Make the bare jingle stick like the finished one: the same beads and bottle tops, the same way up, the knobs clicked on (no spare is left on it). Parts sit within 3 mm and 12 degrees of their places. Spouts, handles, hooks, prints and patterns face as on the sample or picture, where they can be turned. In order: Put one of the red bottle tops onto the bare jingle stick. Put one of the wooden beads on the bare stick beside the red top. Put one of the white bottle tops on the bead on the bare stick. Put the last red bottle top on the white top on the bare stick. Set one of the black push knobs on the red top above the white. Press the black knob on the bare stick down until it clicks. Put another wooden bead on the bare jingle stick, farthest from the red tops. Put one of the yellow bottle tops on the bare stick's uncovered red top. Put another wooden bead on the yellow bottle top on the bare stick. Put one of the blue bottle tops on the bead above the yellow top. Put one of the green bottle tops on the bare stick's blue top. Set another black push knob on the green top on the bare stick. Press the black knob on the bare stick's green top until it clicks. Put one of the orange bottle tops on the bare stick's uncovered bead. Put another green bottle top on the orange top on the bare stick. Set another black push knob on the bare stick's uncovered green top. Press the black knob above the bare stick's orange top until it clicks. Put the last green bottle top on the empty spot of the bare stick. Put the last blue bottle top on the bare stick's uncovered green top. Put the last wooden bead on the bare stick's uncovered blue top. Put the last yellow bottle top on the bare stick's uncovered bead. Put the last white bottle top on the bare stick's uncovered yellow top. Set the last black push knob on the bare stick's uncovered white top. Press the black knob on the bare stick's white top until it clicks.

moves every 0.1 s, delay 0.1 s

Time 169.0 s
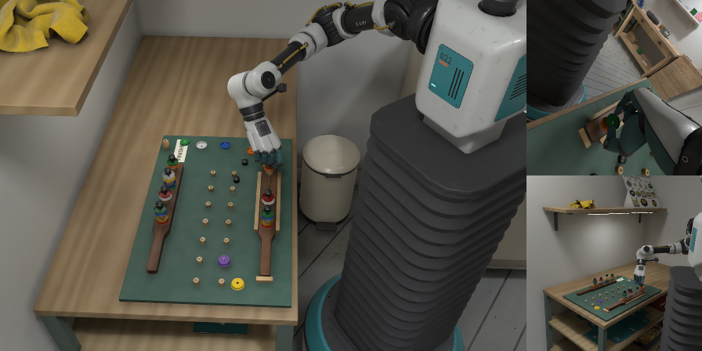C545 R505743503500600500550500413015t517526607i517566608m507545564r490542557l478541551e550678570

R501504499
hold
hold
hold
Rt500502499i501497499
Rt501500500i500499500
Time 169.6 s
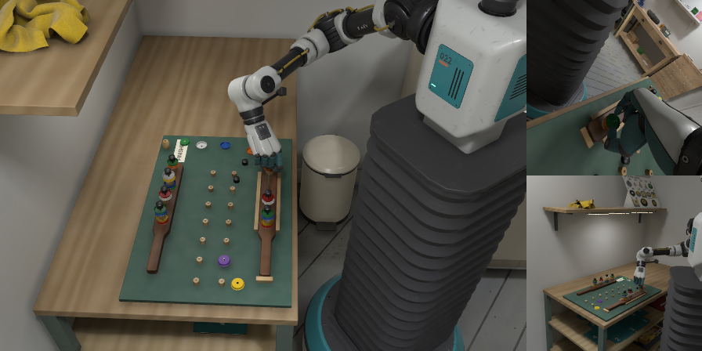C545 R505745503500600500550500413015t516526607i518566608m507545564r490543557l478541551e551679570

Rt500498500i500502500
Rt499495501i499505500
Rt499493501i499508500m500499502r500500502l500499501
Rt500496499i499506499m500499505r500498503l500499504
Rm500500506r500499503l500499503
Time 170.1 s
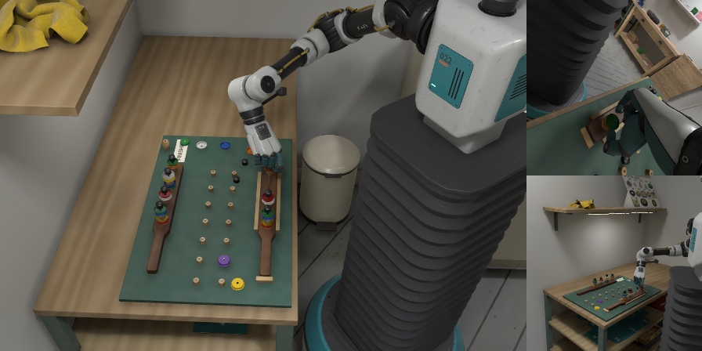C545 R505745503500600500550500413024t516519608i517573608m507544567r490542559l478540553e551679570

Rm500500506r501497504l501499505
Rm500500505r501498504l501499504
Rl501499504
R500496499r500500502
R500490499
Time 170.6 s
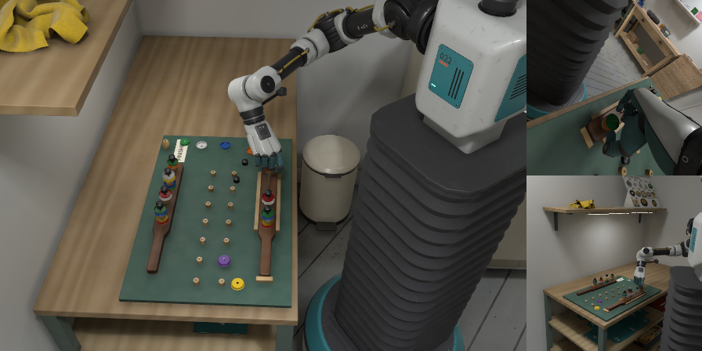C545 R505745503500600500550500413024t516520606i516574607m507544574r491539564l479539559e551679570

R497485502r500501501
R492482506r500501501
R483486514
R473495522r499500501
R467507527
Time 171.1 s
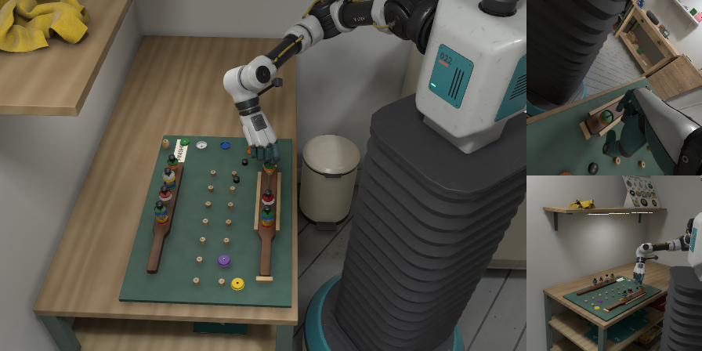C545 R499739508500600500550500413024t516520606i516574607m507544574r490540565l479539559e545670573

R467517528
R472523524500500501500
R481525516500500501500
R490523508
R497518502
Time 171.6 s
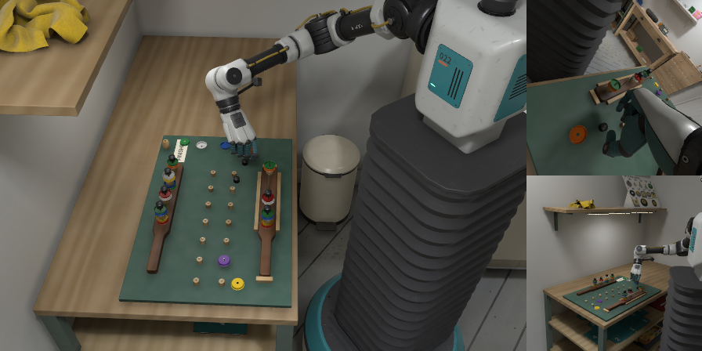C545 R488750518500600499550499413024t516520606i516574607m507544574r490540566l479539559e544681564

R500511500
hold
hold
hold
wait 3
R500502500t501504500i501495500
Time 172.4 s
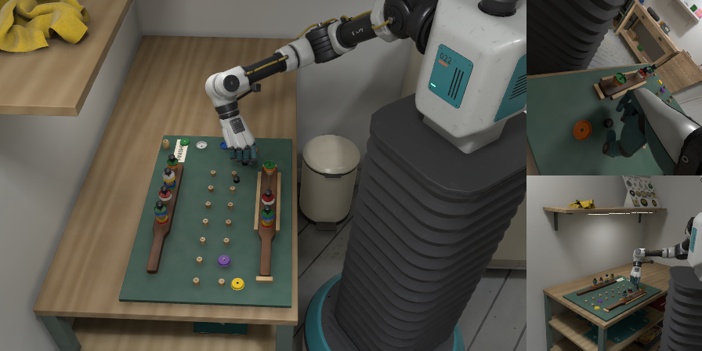C545 R487753518499600500550500413024t516520606i516574607m507544574r490540566l479539559e545684562

R500506500
R500510500i501495500
R501511499t500503500i500497500
R501509499
R501506499t500500499
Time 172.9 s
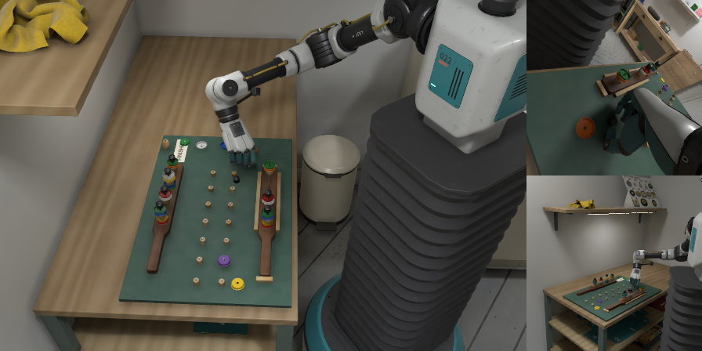C545 R487758518500600500550500413016t517525607i517568607m507544574r490540566l479539559e545687559

R500503499t500501499i500497499r500500499
Rt500501500i500500501r500501500
Ri500498500
Ri500501500r500500501
Ri500501500
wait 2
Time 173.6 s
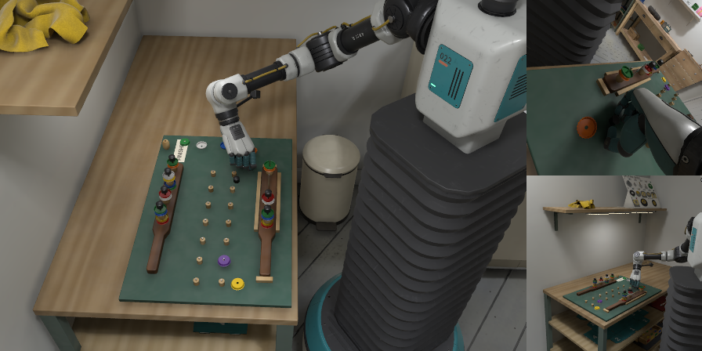C545 R487759518499600500550500413014t517526606i517567608m507544574r490540566l479539559e545688558

Rt501505500i501495500
hold
Ri501495500
Rt500502500i500495500
Ri500495500
Rt500499499i500499499
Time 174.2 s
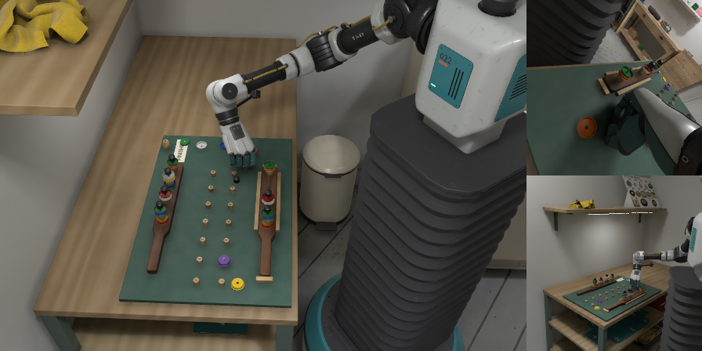C545 R487759518499600500550500413007t517531607i518560608m507544574r490540566l479539559e545688558

Rt501502498i501497498m500500498r500500498l500501498
R501499500t501506497i501495496m500500497r500500497l501500497
R501496500m500500497r500500497l501500497
R501491499t500507498i501492497m500500497r500500497l501501497
R503481496m500500497r500500497l501500498
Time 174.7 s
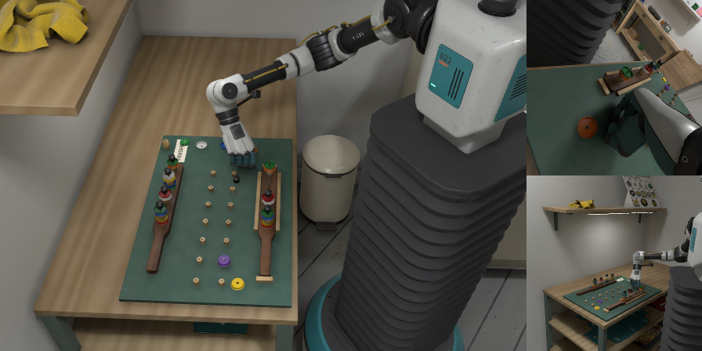C545 R487758518499600500550500413005t518532606i518560607m507544570r490540563l479540556e545687559

R508470491m500500497r500500497l500500498
R517462484m500500497r500500497l500500498
R528460474
R534465469m500500497r500501497l500501498
R535471468500500499500
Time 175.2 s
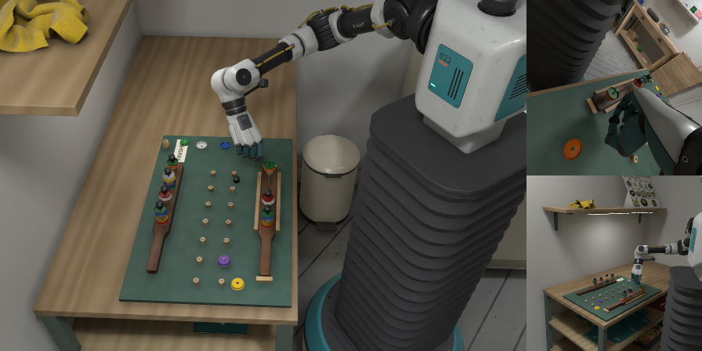C545 R496742510499600500550501413005t518532606i518560608m507544566r490540558l479540553e546674571

R528481475m500500497
R520490481m500501498r500501499l500501499
R511496489
hold
Ri502491495r500501499
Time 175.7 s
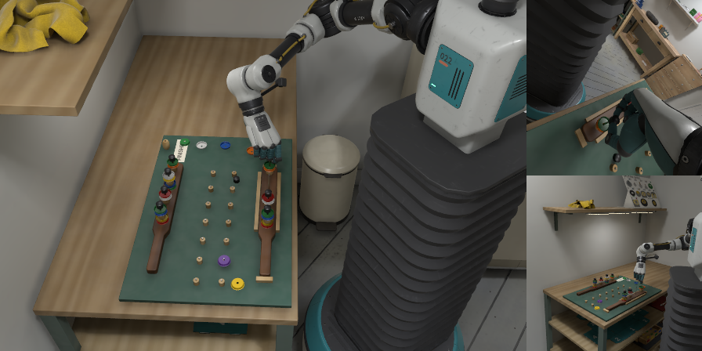C545 R505738502500600500550500413005t518532606i518560608m507545563r490541557l478541551e547669574

hold
hold
hold
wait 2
R501502501
R502505502
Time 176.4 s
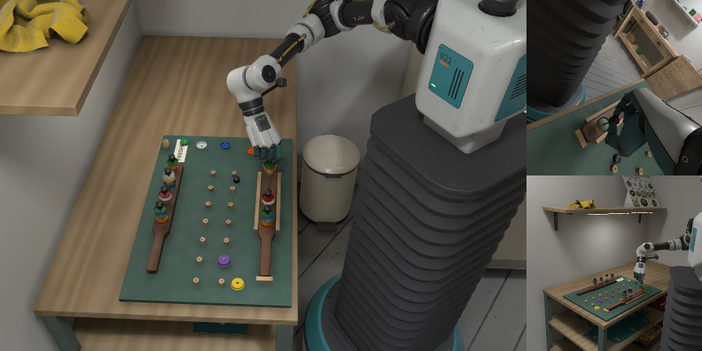C545 R505738502500600500550500413005t518532606i518560608m507545563r490542556l478541551e547669574

R502507502
R501507500
R500506498
R499505496
R500504497
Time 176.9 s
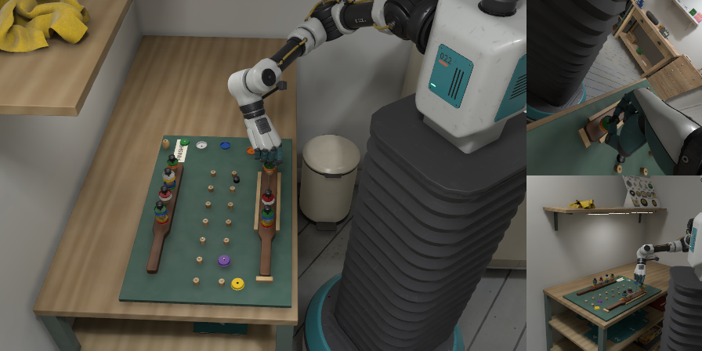C545 R505741503500600500550500413005t518532606i518560608m507545563r490542556l478541551e549674572

R500504498
hold
hold
hold
Rt500504498i501493497r500501500
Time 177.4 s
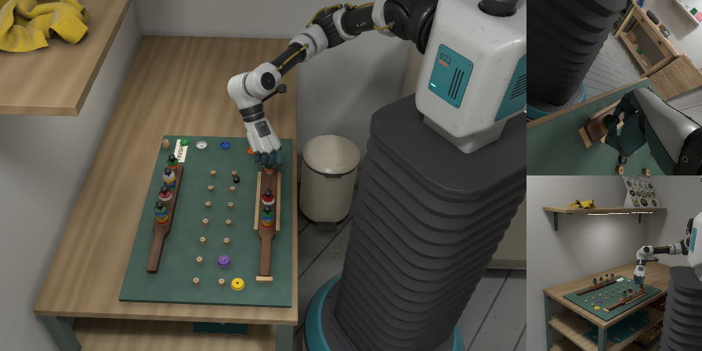C545 R505743503500600500550500413005t518532606i518560608m507545563r490542556l478541551e550676571

Rt500502499i500498499
Rt500499500i500501500r500499500
Rt500496501i500503500r500499500
Rt500496501i500503499
hold
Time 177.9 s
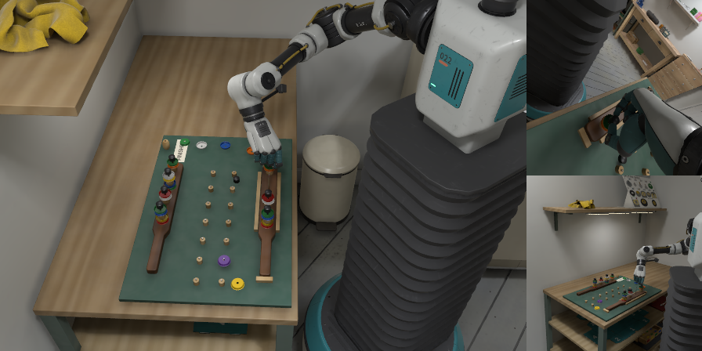C545 R505743503500600500550500413009t518530607i518562608m507545563r490542556l478541551e550676571

Rt500500499i500502500m500499503r500499502l500499501
Rm500499506r500499504l501497503
Ri499501500m500500506l501498505
R500498499m499500506r500499506
R500496499m499500505
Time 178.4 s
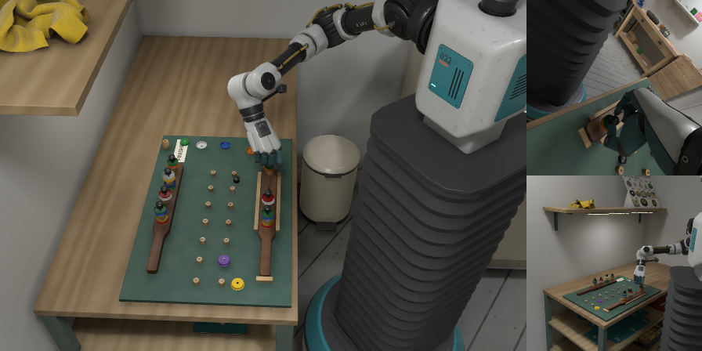C545 R505743503500600500550500413011t518529606i518565608m507544569r491541560l479539555e550676571

R500492499m500499504r499500504l500500502
R501488500m500500502
R501488500m500500502r500500502l500500502
R501490499m500500501
R501494499r500500501l500500502
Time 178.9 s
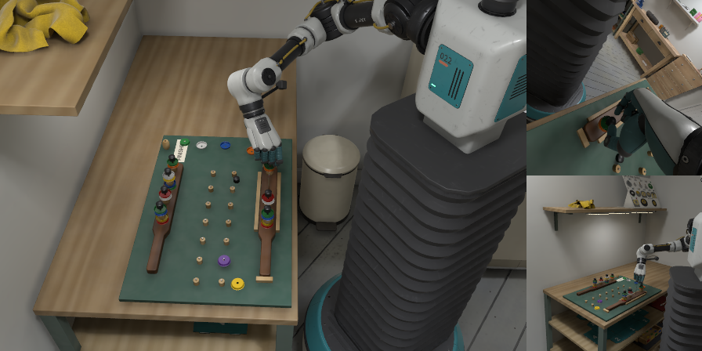C545 R505739503500600500550500413011t518529606i517565608m506544574r490540566l478539558e547670574

hold
hold
hold
R500500499t500505500i501495500
hold
R500500499i501495500
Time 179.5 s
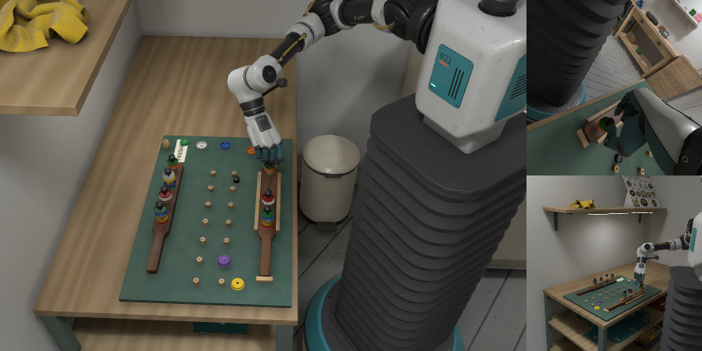C545 R505738503500600500550500413007t518531606i518563608m506543574r490540566l478539560e547669574

R500501499i500495500
R501503499i500495500
R501505499t499502500i500495500
R501506499t500503500i501495500
R500508499t500503500i501495500
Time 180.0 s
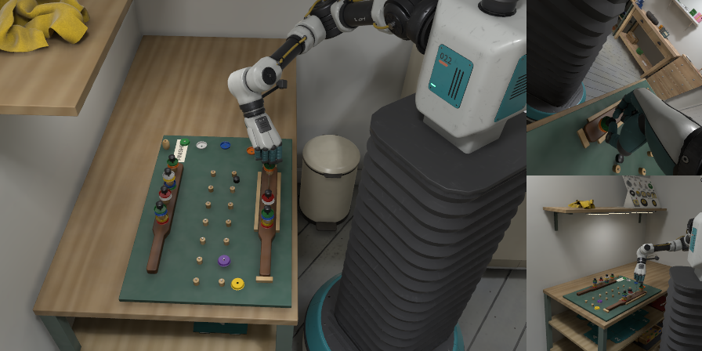C545 R505740503500600500550500413000t518535606i519555608m506543574r490540566l478539560e548672573

R500511500t500502499i500497499
R500513500t500503498m500500498r500500498l501500498
Ri500499500
R500511499m500500498r500501498
Rm500500498r500501498l500501499
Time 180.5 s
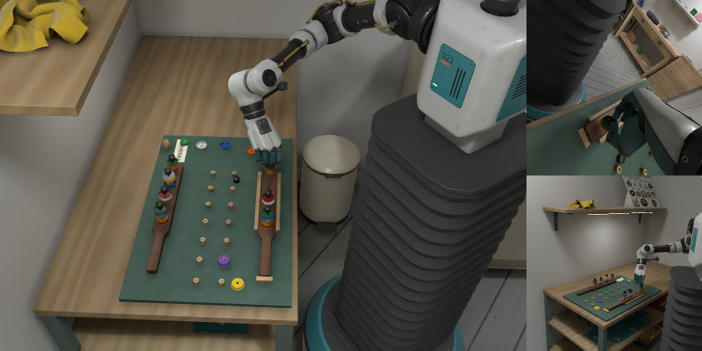C545 R505741503499600500550500413000t518535604i519555605m506544572r490540565l479539558e549674572

hold
hold
R500505499t500500502i500499502
R500499499t500495503i499508503m500500501r500500501l500499501
R500494500t499488503i497517503m500500502r500500502l500500501
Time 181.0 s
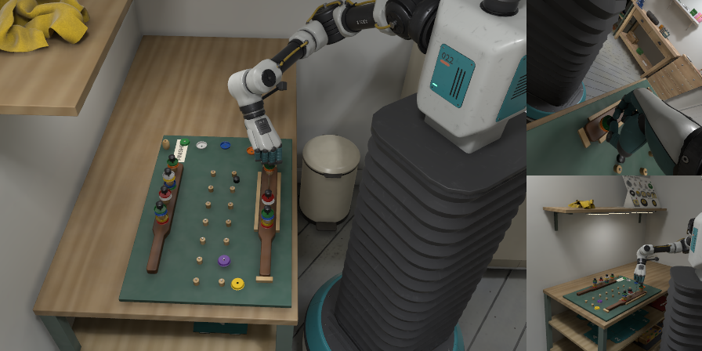C545 R505741503500600500550500413000t518535605i519555605m506544571r490541563l479540557e548673572

R497489501500502500500t499487501i497518502m500500502l500500502
R488489506500506500500t499491500i498513501m500500503r500500502
R478493513500511500500t499494500m500500502
R467499519500516500500i500502500l501499501
R461504523500519500500t500498500
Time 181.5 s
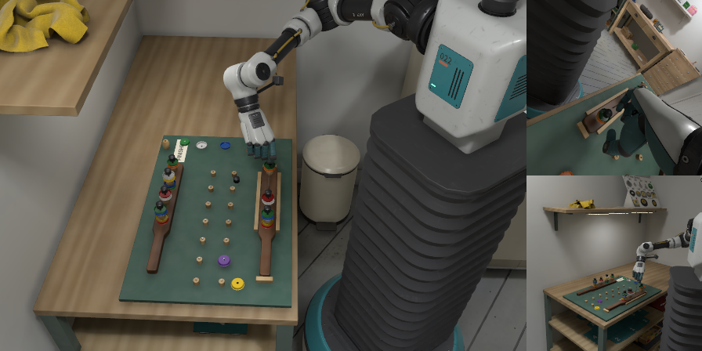C545 R498738508500600500539500408024t516520606i516575608m506544574r490541566l479539560e544663575

R460507523500521500500
R462508522501521500500
R465508520501521500500
R465508519500521500500
R466508520500521501500
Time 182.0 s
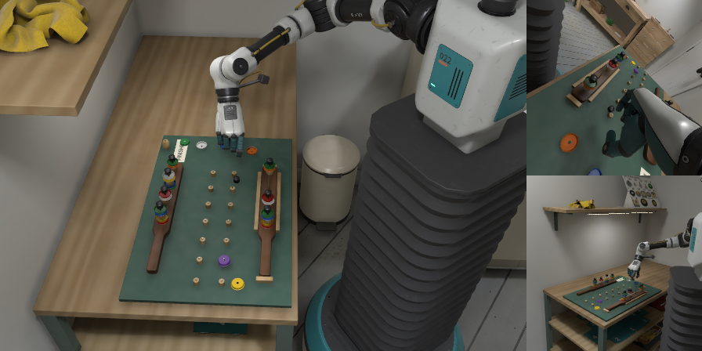C545 R480742518501600500505500400025t516519606i517574607m506544574r490541566l479539560e543667573

R466508520500521500500
R467508520501521500500
R467509519501521500500
R466509519501521501500
R465509520501521501500
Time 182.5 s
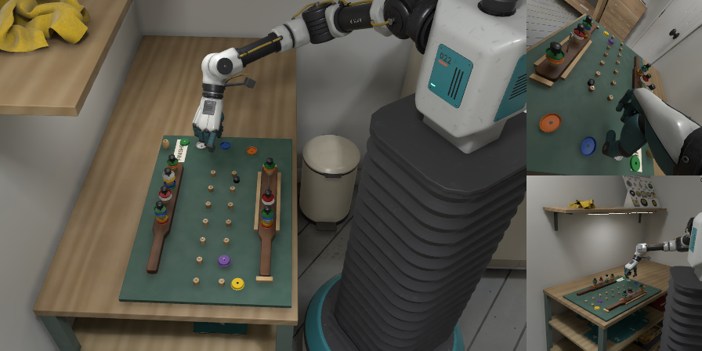C545 R463747528501600500471500404025t516519606i517574607m506544574r490541566l479539560e541674567

R463509521501521501500
R462509522500520501500
R463509522500519501500
R466509520501516500500
R475506515501512500500
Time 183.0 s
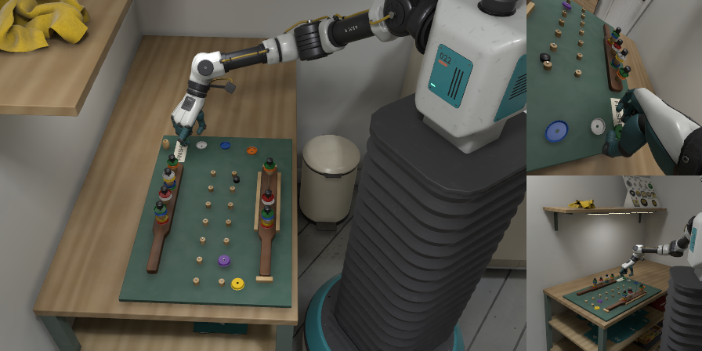C545 R445752539501600499442500418025t516519606i517574607m506544574r490541566l479539560e533681555

R484503509501507501500
R493500505501504501500
hold
hold
hold
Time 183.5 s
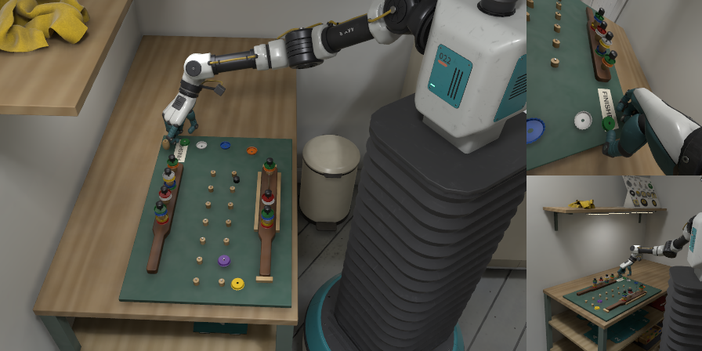C545 R441753541501600500437501423025t516519606i517574607m506544574r490541566l479539560e529681550

hold
hold
hold
R502497499
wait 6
R502502499
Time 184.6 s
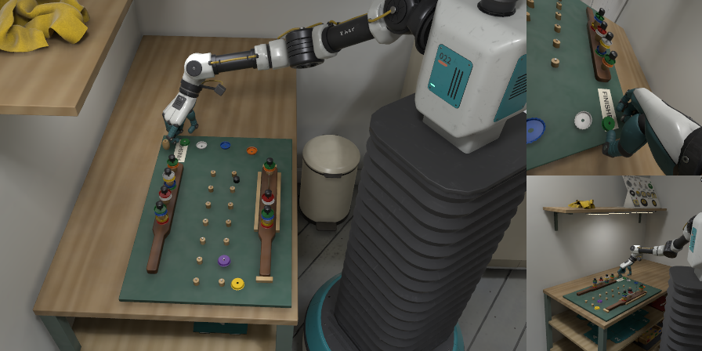C545 R441753542501600500437501423025t516519606i517574607m506544574r490541566l479539560e530681550

R503506499
R503510499
R502510499499500501500
R502509499
R502506499
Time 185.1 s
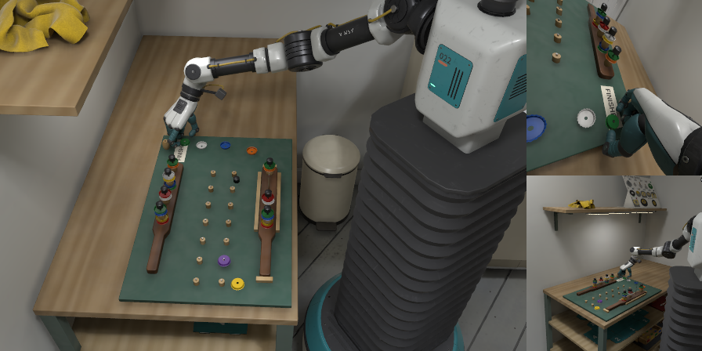C545 R441758541500600499437499423025t516519606i517574607m506544574r490541566l479539560e528682547

R502503499
hold
hold
hold
Rt500505500i500496500
hold
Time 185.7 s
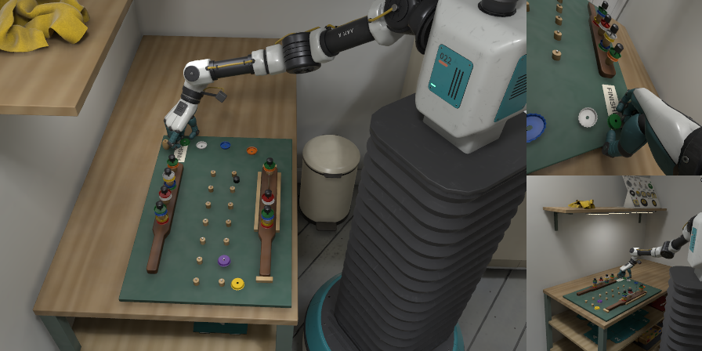C545 R441759541500600499437499423024t516520606i517574607m506544574r490541566l479539560e527682545

Ri500496500
Ri500496501
R502499499t500503500i500496501
Rt501503500i501496500
Rt501503500i501495500
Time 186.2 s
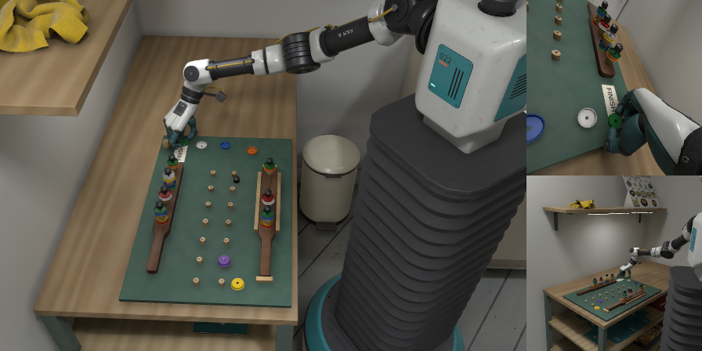C545 R441759541500600499437499423015t517525606i517568607m506544574r490541566l479539560e527682545

Rt501503500
Rt500500499i500499500m500500499l500500499
Rt500502499i500497499m500500497r500500497l500500498
R504498500l501500497
R505493499t500504499i500496499m500500497r500500497
R509489495501500500500i501495499m500500497r500500497l501500497
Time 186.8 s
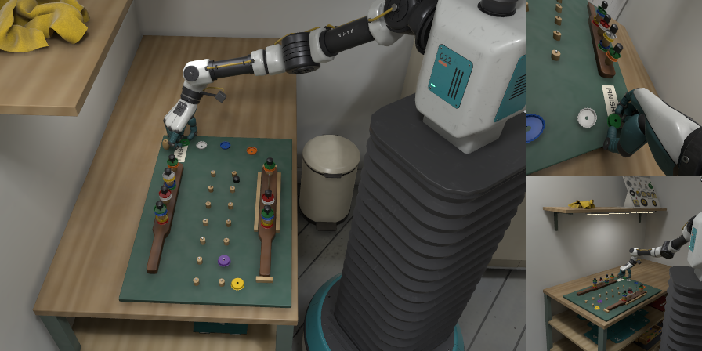C545 R441759541500600499437499423015t517526606i517567608m506544572r490541563l479539557e528682546

R516484488m500500497r500500497
R524484481i501495498m500500497r500500497l500500498
R532483474
R538484469m500500497r500501498l500501498
R543484464
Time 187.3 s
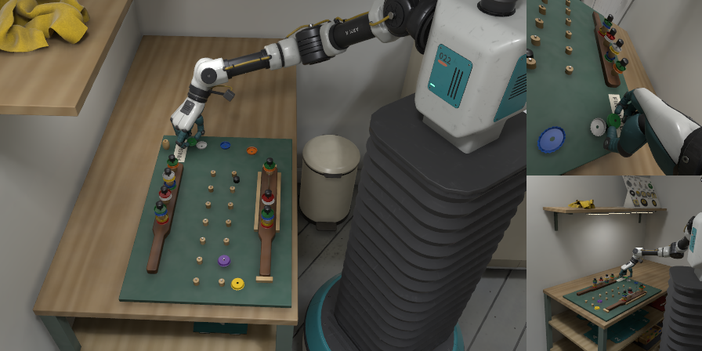C545 R450753534500600500437500423014t517526606i517567608m506544567r490540560l479539554e542681563

R545484463
R546484461m500501499r499501499l500501499
R547484461
R547484460
R546484461500500499500
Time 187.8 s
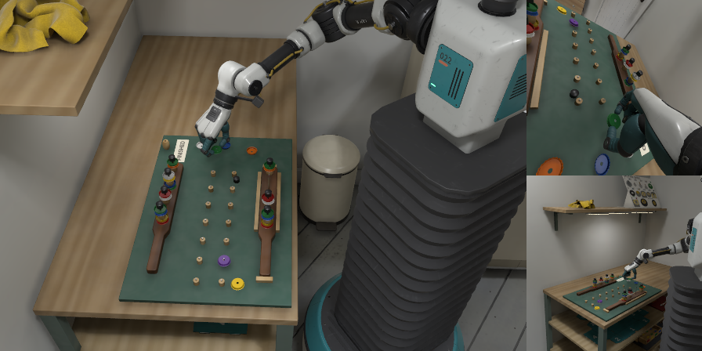C545 R472746517499600500437500422015t517526607i517567608m506545565r490542558l479541552e552670576

R545484462
R546484462
R546484462
R545485463
R540487466
